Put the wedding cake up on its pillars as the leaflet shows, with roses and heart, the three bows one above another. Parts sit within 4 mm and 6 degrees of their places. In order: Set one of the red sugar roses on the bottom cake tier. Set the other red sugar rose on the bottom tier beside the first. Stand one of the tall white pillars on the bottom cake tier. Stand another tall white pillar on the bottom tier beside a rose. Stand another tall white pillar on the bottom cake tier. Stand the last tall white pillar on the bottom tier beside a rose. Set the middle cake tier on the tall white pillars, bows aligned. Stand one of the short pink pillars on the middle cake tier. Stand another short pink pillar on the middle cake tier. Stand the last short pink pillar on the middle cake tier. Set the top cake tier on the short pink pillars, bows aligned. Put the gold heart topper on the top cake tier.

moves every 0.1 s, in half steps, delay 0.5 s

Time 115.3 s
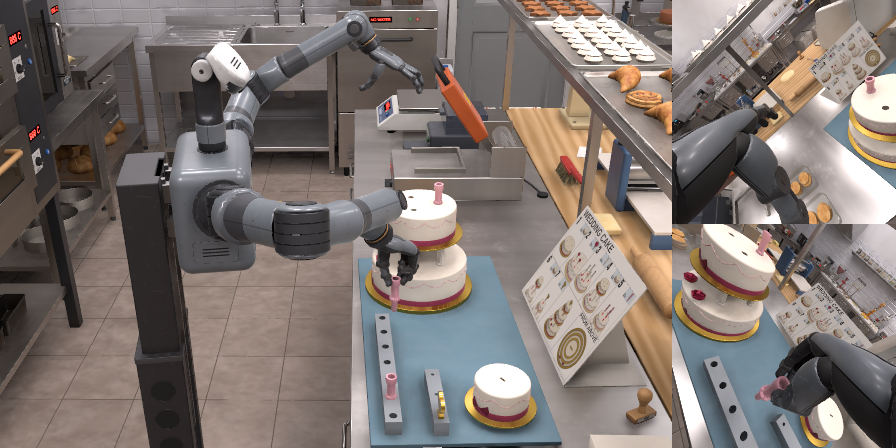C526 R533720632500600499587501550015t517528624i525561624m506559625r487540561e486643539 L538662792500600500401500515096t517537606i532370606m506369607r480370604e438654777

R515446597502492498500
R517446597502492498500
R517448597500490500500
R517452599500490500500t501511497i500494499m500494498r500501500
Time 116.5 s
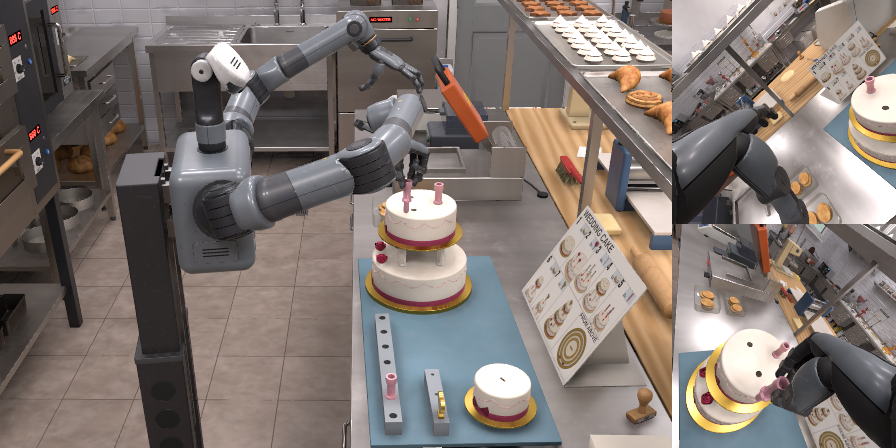C526 R545688697500600500575500566015t517528624i525561625m506559625r486543556e514636592 L539662792500600500401500515096t517537606i532370606m506369607r480370604e438654777

R505524514
R504518498t501511497i500495498m500494497
R502510496t501509498m500495498
R502506498
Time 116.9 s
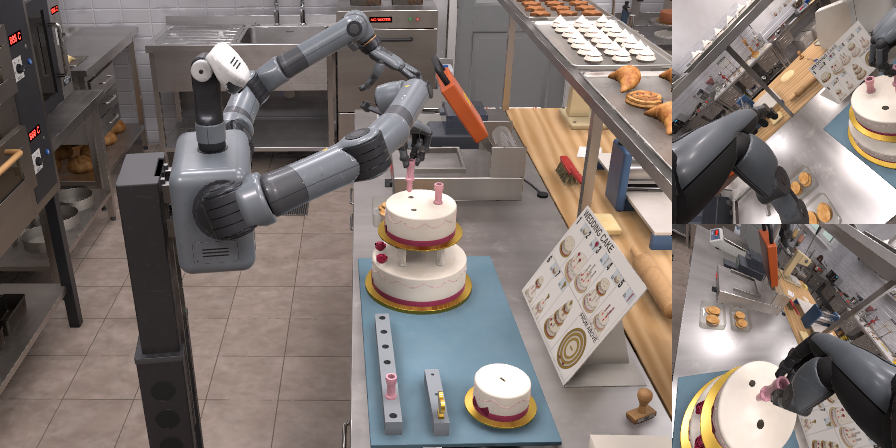C526 R548685719499600500570501571015t517528624i525560625m506559624r486543557e513640615 L538662792500600500401500515096t517537606i532370606m506369607r480370604e438654777

Ri500496499
R500502502
hold
hold
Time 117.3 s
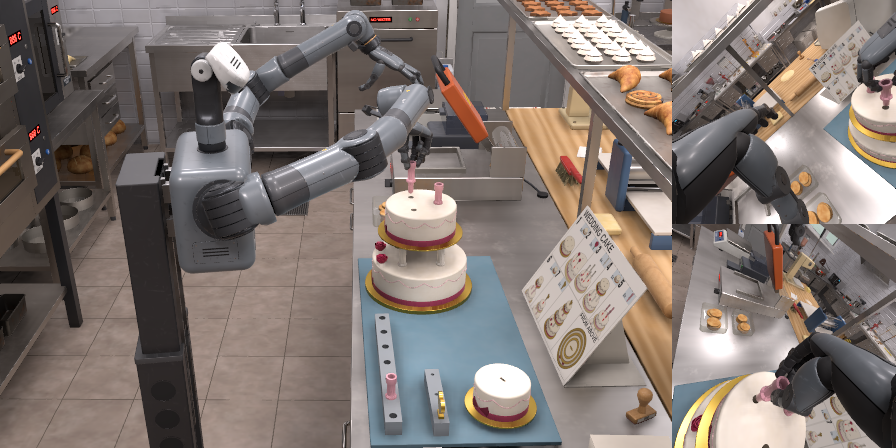C526 R550689726500600500569500573015t517528624i525560625m506559624r486543557e512643621 L538662792500600500401500515096t517537606i532370606m506369607r480370604e438654777

hold
hold
hold
hold
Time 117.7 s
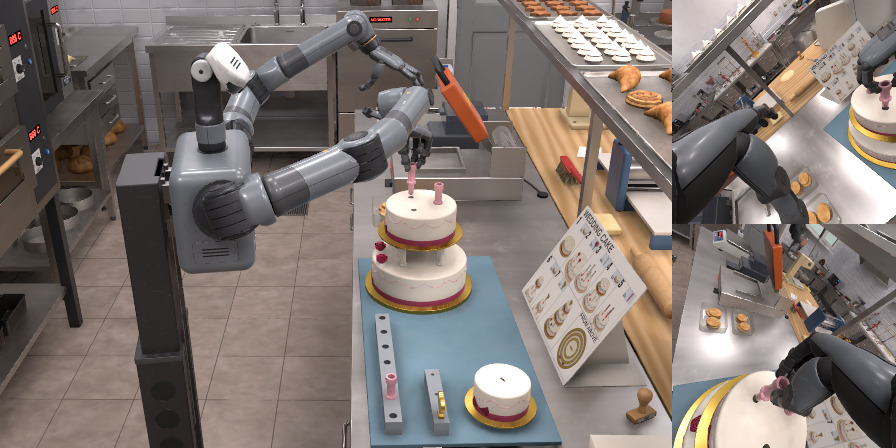C526 R550690726500600500569500573015t517528624i525561625m506559624r486543557e512644621 L538662792500600500401500515096t517537606i532370606m506369607r480370604e438654777

hold
R496504498498500500500
R496508498
R498510498
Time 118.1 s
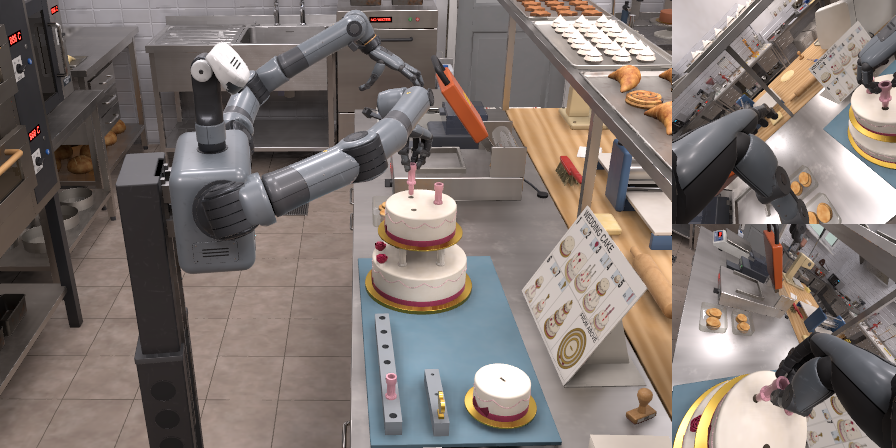C526 R550690725500600500569500573015t517528624i525561625m506559624r486543557e512644621 L538661791500600500401500515096t517537606i532370606m506369607r480370604e438654777

R502510500
R504508500
R504510500
R502518500
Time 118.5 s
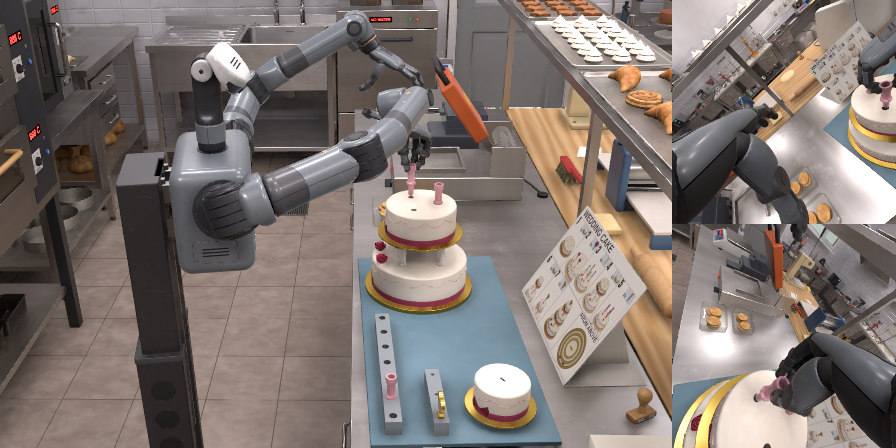C526 R549691726500600500569500573015t517528624i525561625m506559624r486543557e512644621 L538662792500600500401500515096t517537606i532370606m506369607r480370604e438654777

R498526500
R496534500
R498536500
R500524498
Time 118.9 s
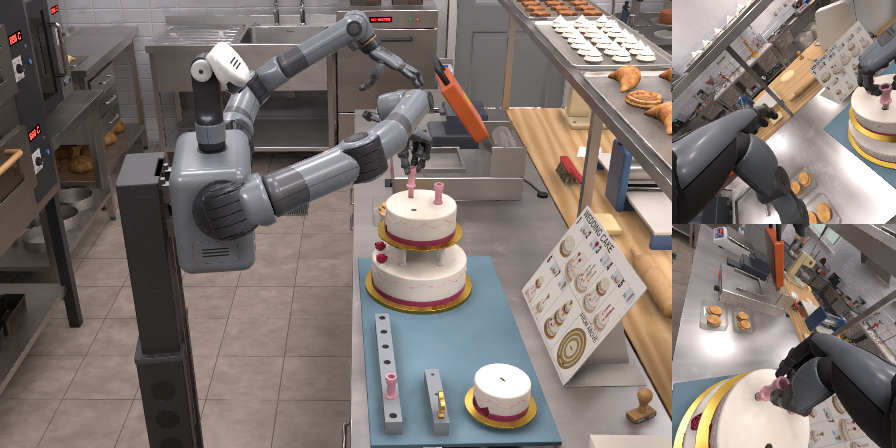C526 R550693725500600499569500573015t517528624i525561625m506559624r486543557e512645621 L538662792500600500401500515096t517537606i532370606m506369607r480370604e438654777

R500508498
R500502498
hold
Rt501511497i500495498
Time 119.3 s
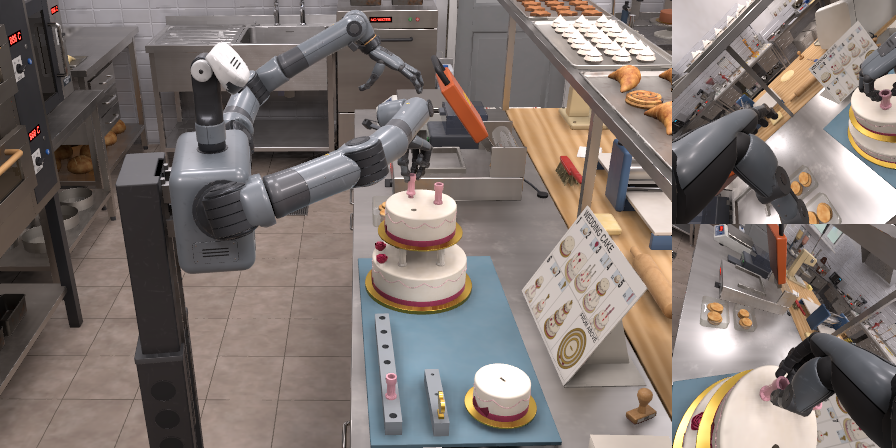C526 R550699726500600499569500573015t517528624i525561625m506559624r486543557e513647621 L538662792500600500401500515096t517537606i532370606m506369607r480370604e438654777

Rt501512496i500494498m500494497
Rt501510498i500495499m500495498
R500500500t500503500i500499500m500498500
R500496500t500499500i500501500m500501500
R500494500t500499500i500502500m500502500
R500490500t500498500i500502500m500502500
R500472500t500498500i500503500m500503500
R500454494t500495500i501507500m500508500r500499502
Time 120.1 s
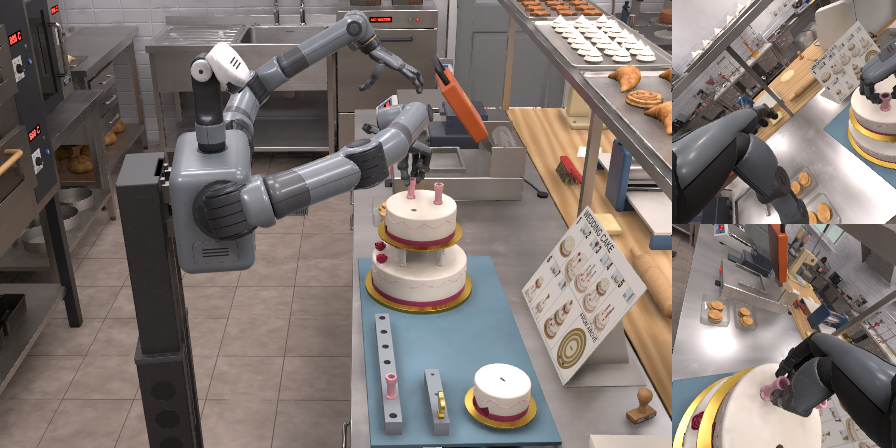C526 R550701725500600499569500573015t517528624i525560625m506559624r486543557e513648621 L538662792500600500401500515096t517537606i532370606m506369607r480370604e438654777

R495452474500502500500t500491500i501511500m500513500r500499505
R489462451500504500500t500489500i501514500m500515500r500498506
R488490425500506500500t500493500i501510500r500498506e510468423
R487518405500508502500r500499505
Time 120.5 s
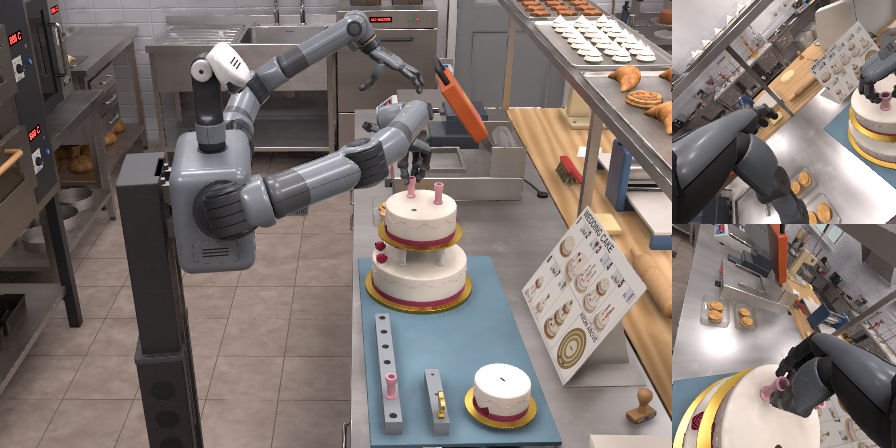C526 R550700726500600499569501573020t517526624i525563625m506561625r486543557e513648621 L539662792500600500401500515096t517537606i532370606m506369607r480370604e438654777

R486534397500508502500r500500504
R486538397500508502500
R485540399498508502500
R483538401498508500500
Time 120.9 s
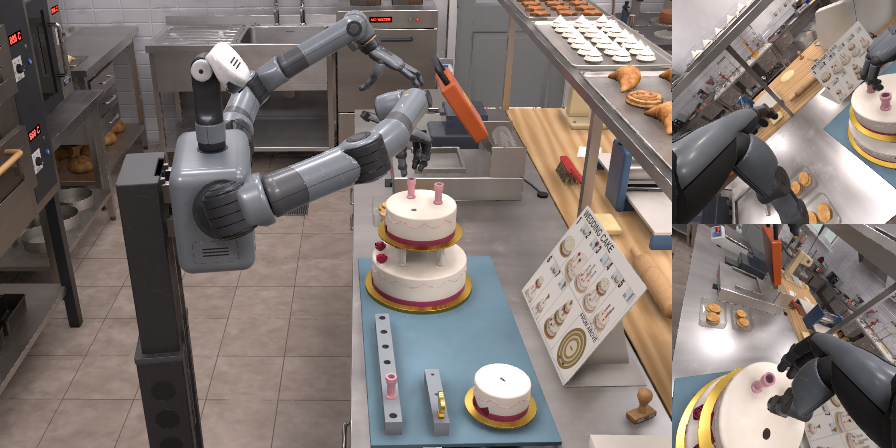C526 R548691719501600500570500571042t517517624i526575625m506575625r487541562e513642616 L538662792500600500401500515096t517537606i532370606m506369607r480370604e438654777

R482540399498508500500
R484540399500506502500
R487538399500506502500
R485538399498508500500
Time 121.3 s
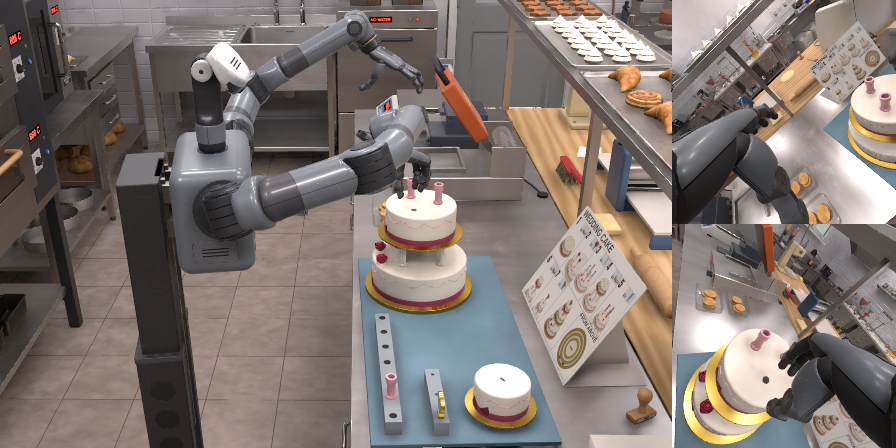C526 R545698697500600500574500567047t517515624i526578625m506578625r487540566e515639595 L539661791500600500401500515096t517537606i532370606m506369607r480370604e438654777

R485538401498508500500
R485538403498508502500e456504422
R485538401498508502500e448504423
R485536401500508500500e440506423
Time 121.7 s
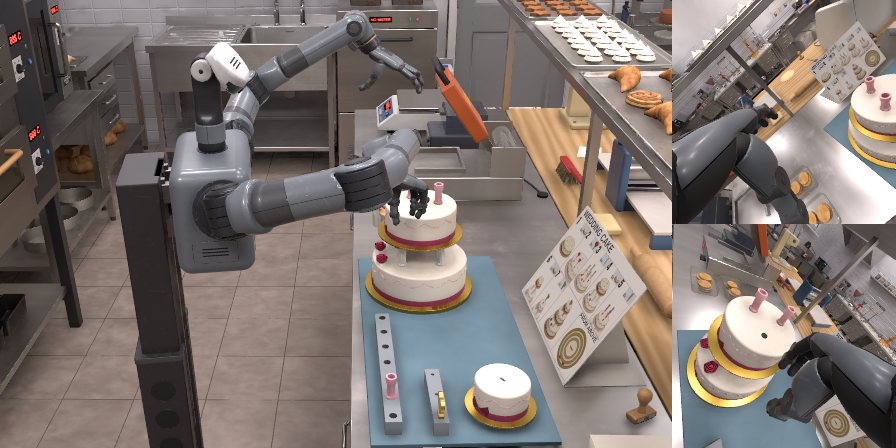C526 R542706675500600501578500563047t517515624i526578625m506578625r487541566e511640575 L538662792500600500401500515096t517537606i532370606m506369607r480370604e438654777

R485538401500508500500
R485538401500508500500
R485538401498508500500
R485538401498508502500
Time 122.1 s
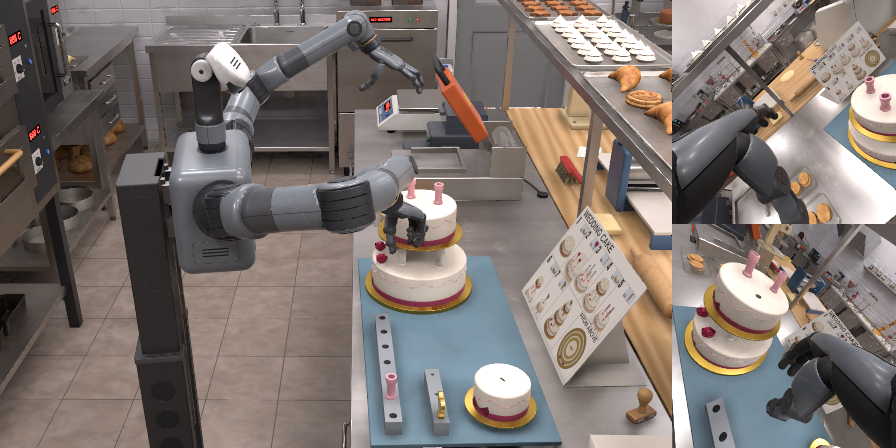C526 R538715654500600500582500558047t517515624i526578625m506578625r487541566e503641557 L539662792500600500401500515096t517537606i532370606m506369607r480370604e438654777

R485536403500508502500
R485536403500508500500
R485538401500508500500
R485538401500508500500
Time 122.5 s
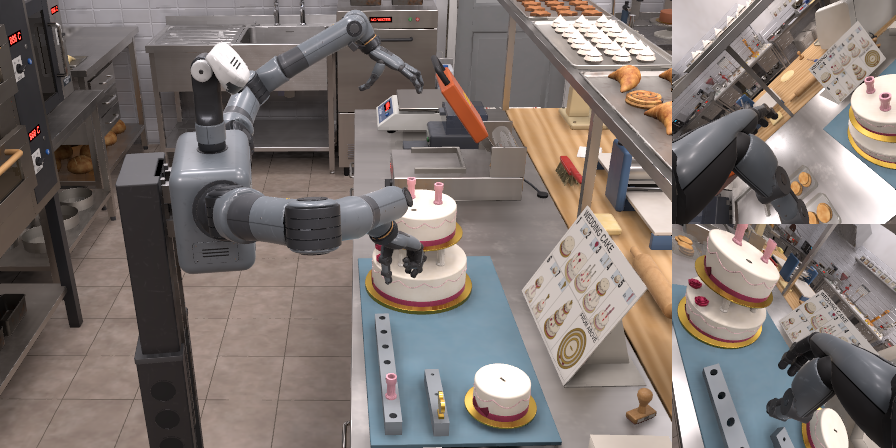C526 R535723632500600500585499553047t517515624i526578625m506578625r487541566e489643541 L538661791500600500401500515096t517537606i532370606m506369607r480370604e438654777

R485538403500508500500
R487538407500508500500
R490546422
R493552442500504502500
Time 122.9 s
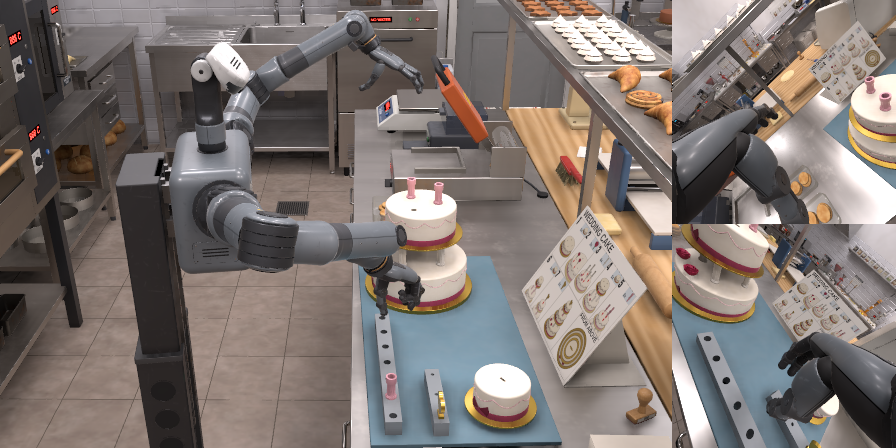C526 R531731610500600500588500548047t517515624i526578625m506578625r487541566e470645531 L538662792500600500401500515096t517537606i532370606m506369607r480370604e438654777

R496548468
R499536488
R500520500
R500506502
